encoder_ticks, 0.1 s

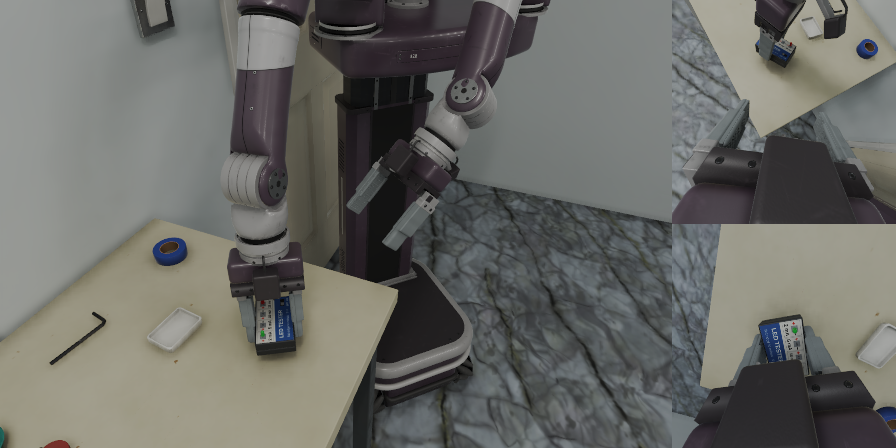R joints 37 55 37 59 14 20 -36, 467 -471 45, 19 -4 -98, -24 -97 -1, 54. L joints -45 39 73 23 77 26 -104, 398 -287 132, 9 -70 -71, -99 -13 0, 94. Torso joints 827. Camera 902 -538 559, -74 28 -61, 36 93 -1
2467,2669,2467,2715,2209,2278,1638,54,1534,2491,2883,2313,2928,2343,860,94,827

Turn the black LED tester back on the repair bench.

2481,2771,2370,2631,2131,2341,1818,45,1534,2491,2883,2313,2928,2344,860,94,827
